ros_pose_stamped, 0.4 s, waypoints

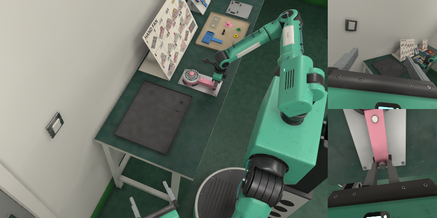R 389 -450 49, 0 0 -100, 2 -100 0, 22. L 417 417 476, 73 -68 -7, -67 -73 13, 110. Base. Camera 252 718 1526, 20 -50 -84, -92 -38 1
right_pose: {position: {x: 0.3888, y: -0.4495, z: 0.0489}, orientation: {x: 1.000, y: 0.011, z: 0.001, w: 0.001}}
right_gripper: {position: 0.0219}
left_pose: {position: {x: 0.4171, y: 0.4168, z: 0.4755}, orientation: {x: 0.696, y: -0.227, z: 0.616, w: 0.291}}
left_gripper: {position: 0.1100}
base: {forward: 0.0000, left: 0.0000, turn_left: 0.000}

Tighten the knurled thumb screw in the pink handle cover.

right_pose: {position: {x: 0.3895, y: -0.4495, z: 0.0487}, orientation: {x: 0.999, y: 0.033, z: -0.001, w: -0.001}}
right_gripper: {position: 0.0119}
left_pose: {position: {x: 0.4171, y: 0.4168, z: 0.4756}, orientation: {x: 0.695, y: -0.227, z: 0.616, w: 0.291}}
base: {forward: -0.0001, left: 0.0000, turn_left: 0.000}
